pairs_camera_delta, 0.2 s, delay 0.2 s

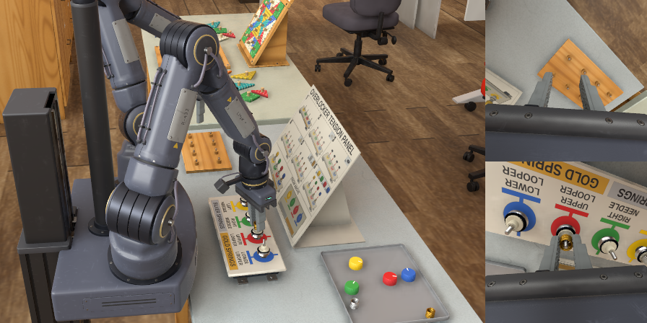R 37 152 1587, 7 84 53, -54 -42 73, 18. L -141 -132 1870, -2 87 49, -74 -34 58, 39. Base. Camera 1839, 1 -87 -49

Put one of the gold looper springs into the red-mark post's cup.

R: position x=+2 y=+3 z=+2 rotation rx=-3.1 ry=-2.4 rz=+4.3 grip=+10 | L: position x=+0 y=+0 z=+0 | base forward=+0 left=+0 turn_left=+0.0
